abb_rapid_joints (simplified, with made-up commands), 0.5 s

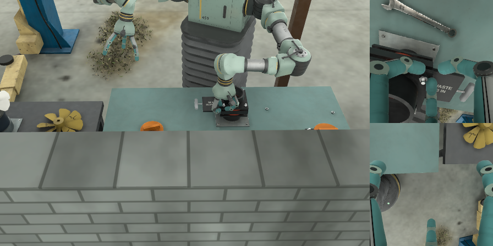R joints 84 65 -66 131 -145 128 -69, 433 -324 1072, 32 -9 -94, -9 -99 6, 142, tips 0 -82 147, 71 41 147, -71 41 147. L joints 81 40 -81 104 -135 116 4, 494 192 963, 0 0 -100, 94 -35 0, 23, tips 0 20 133, 17 -9 132, -17 -9 133. Torso joints 399. Base. Camera 1504 475 1979, -62 -28 -73, -41 91 -1
T_ROB_R: MoveAbsJ [84.3,64.8,-66.3,131.3,-145.2,127.8,-68.7], v10, fine, tool0;
T_ROB_R: g_MoveTo 142.1;
T_ROB_R: Set_thumb [0.0,-81.8,146.7];
T_ROB_R: Set_index [70.7,40.8,146.7];
T_ROB_R: Set_middle [-70.7,40.8,146.7];
T_ROB_L: MoveAbsJ [80.7,39.9,-80.6,104.1,-135.2,116.4,4.0], v10, fine, tool0;
T_ROB_L: g_MoveTo 22.7;
T_ROB_L: Set_thumb [0.0,19.7,132.6];
T_ROB_L: Set_index [16.6,-9.3,132.4];
T_ROB_L: Set_middle [-16.9,-9.4,132.8];
Set_torso [399.4];
Set_base [0.0,0.0,0.0];

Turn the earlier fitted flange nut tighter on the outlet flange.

T_ROB_R: MoveAbsJ [85.5,64.7,-66.3,130.8,-144.7,128.7,-69.5], v10, fine, tool0;
T_ROB_L: MoveAbsJ [81.7,37.3,-80.6,103.1,-135.2,117.4,5.2], v40, fine, tool0;
T_ROB_L: g_MoveTo 23.1;
T_ROB_L: Set_thumb [0.0,20.3,132.8];
T_ROB_L: Set_index [15.9,-8.8,132.0];
T_ROB_L: Set_middle [-16.9,-9.7,132.9];
Set_torso [392.3];
Set_base [0.1,0.0,0.0];
